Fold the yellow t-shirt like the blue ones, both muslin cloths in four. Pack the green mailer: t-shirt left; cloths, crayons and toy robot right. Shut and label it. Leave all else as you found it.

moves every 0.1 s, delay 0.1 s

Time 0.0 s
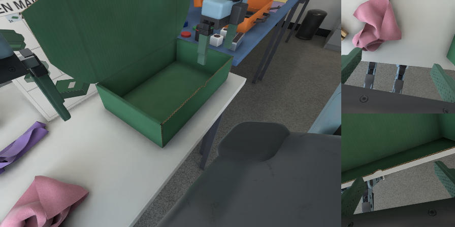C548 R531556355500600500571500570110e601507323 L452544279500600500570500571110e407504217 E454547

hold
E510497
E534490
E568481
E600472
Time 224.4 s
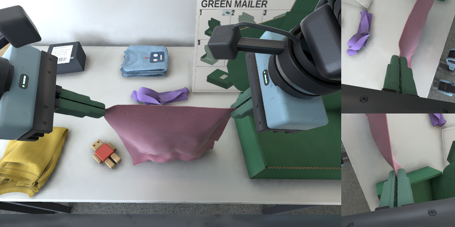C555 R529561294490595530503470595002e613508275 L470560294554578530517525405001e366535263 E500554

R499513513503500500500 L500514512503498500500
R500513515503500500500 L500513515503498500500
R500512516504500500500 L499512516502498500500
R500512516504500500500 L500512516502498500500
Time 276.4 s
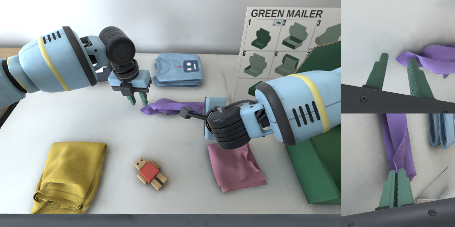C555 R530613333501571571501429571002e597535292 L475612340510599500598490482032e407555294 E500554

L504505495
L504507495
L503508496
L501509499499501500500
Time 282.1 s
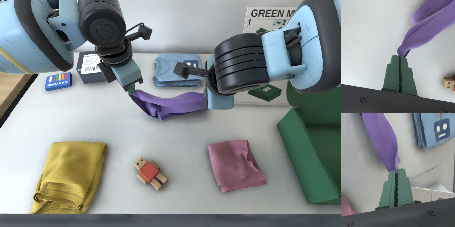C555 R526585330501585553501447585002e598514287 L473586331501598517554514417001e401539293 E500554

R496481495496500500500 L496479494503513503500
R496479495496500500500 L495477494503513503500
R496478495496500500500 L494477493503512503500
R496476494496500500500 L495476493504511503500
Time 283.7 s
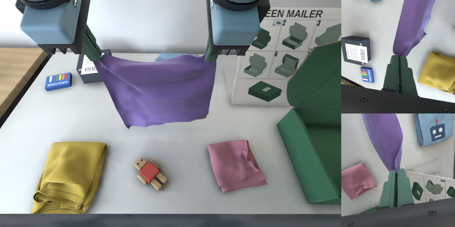C555 R519549319500594534501466594002e595499282 L465550320501594534499534406001e392520285 E500554

hold
R500499500
hold
hold
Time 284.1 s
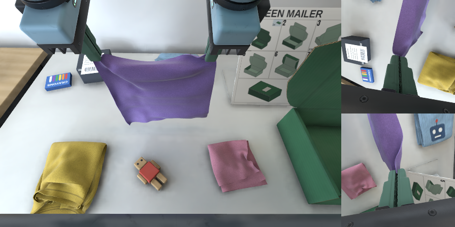C555 R519549319500594534501466594002e595499282 L465549320501594534499534406001e392520285 E500554

hold
hold
hold
hold
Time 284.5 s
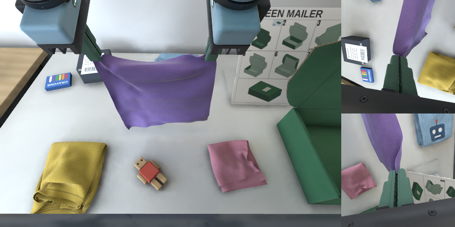C555 R519549319500594534501466594002e595499282 L465550320501594534500534406001e392520285 E500554

hold
hold
hold
hold
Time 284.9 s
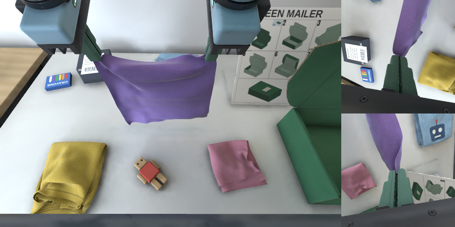C555 R519549319500594534501466594002e595499282 L465550320501594534500534406001e392520285 E500554

hold
hold
hold
hold
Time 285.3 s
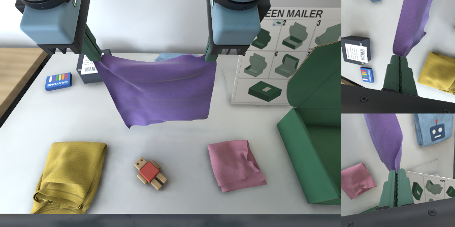C555 R519549319500594534501466594002e595499282 L465550320501594534500534406001e392520285 E500554

hold
hold
hold
hold
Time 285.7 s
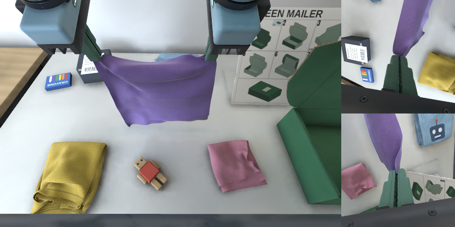C555 R519549319500594534501466594002e595499282 L465550320501594534499534406001e392520285 E500554

hold
hold
hold
hold
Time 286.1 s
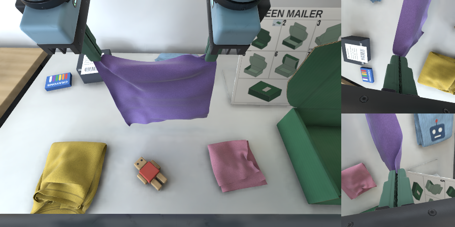C555 R519549319500594534501466594002e595499282 L465550320501594534500534406001e392520285 E500554

hold
hold
hold
hold
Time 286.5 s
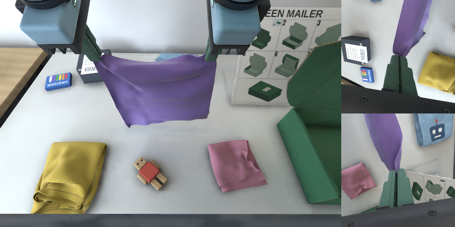C555 R519549319500594534501466594002e595499282 L465550320501594534500534406001e392520285 E500554

hold
hold
R498501496 L497500496
R495502491 L494500491
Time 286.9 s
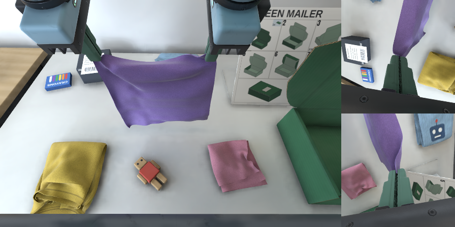C555 R519549319500594534501466594002e594499282 L464550319501594534499534406001e391520285 E500554

R493503488 L491500488501500501500
R492505486 L490501486
R492508485 L490503485
R493511485499499500500 L490504485
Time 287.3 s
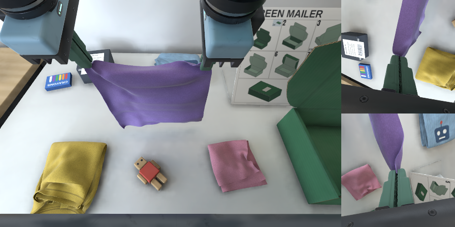C555 R516551313500594535501465594002e592498282 L460550313500594535499535406001e387520282 E500554

R495513487 L493505488
R498515490498500500500 L496508492499501500500
R500519492497500500500e498504503 L499514494497501500500
R500521495497500500500 L500519496497500500500
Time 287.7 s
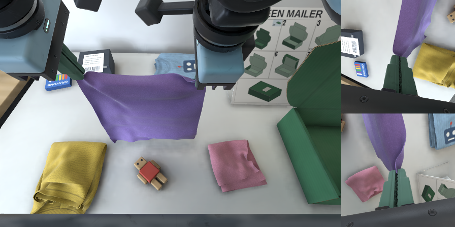C555 R514557309500594533501467594002e592500283 L458553309500594534499534406001e384521280 E500554

R500518499497500500500 L500520501497500500500
R500516503497500500500 L500517506497500500500
R500513509497500500500 L500514511497500500500
R500512514497500500500 L500513516497500500500
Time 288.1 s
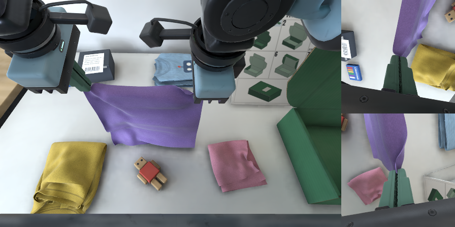C555 R514565309500596529500471596002e591503285 L458561310500596529499529404001e384526281 E500554

R500511516497500500500 L500512520497500500500
R500511517497500500500 L500512521497500500500
R500511517497500500500 L500512519497500500500e504503504
R500511516498500500500 L500512517498500500500
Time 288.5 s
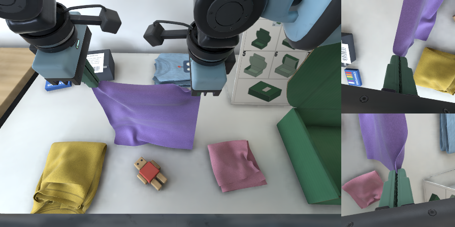C555 R514570316500597524501476597002e590508288 L458566319500597524499524403001e385529283 E500554

R500511515498500500500 L500511517498500500500
R500511516497500500500 L500512517497500500500
R500512516497500500500 L500512517497500500500
R500512516497500500500e495507504 L500513517497500500500
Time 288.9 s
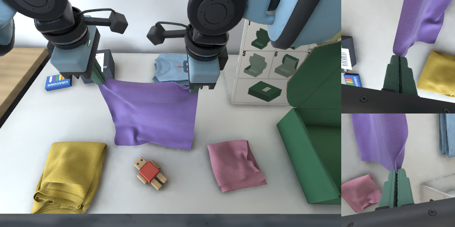C555 R515575324500598519501481598002e588513291 L459572327500598520499520402001e389532285 E500554

R500511517497500500500 L500512516497500500500
R500510517497500500500 L500512516497500500500
R500511516497500500500 L500512516497500500500
R500512516497500500500 L499513516497500500500
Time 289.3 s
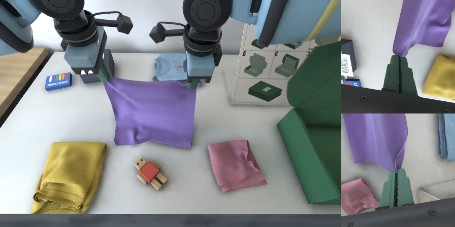C555 R515579330500599514500486599002e586516292 L459577333500599515499515401001e391534287 E500554

R500512516498500500500 L500513516497500500500
R500513516498500500500 L500513516498500500500
R500512516498500500500 L500512516498500500500
R500512515497500500500 L500513516497500500500
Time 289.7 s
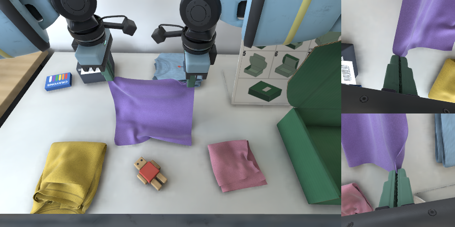C555 R515585337500599510501490599002e583521295 L459582340500599511499511401001e395537290 E500554

R500512515497500500500 L500513516497500500500
R500513516498500500500e489508504 L500513516498501500500
R500513516498500500500e489506504 L499513516498500500500
R499513515498500500500e488510503 L499514515498500500500
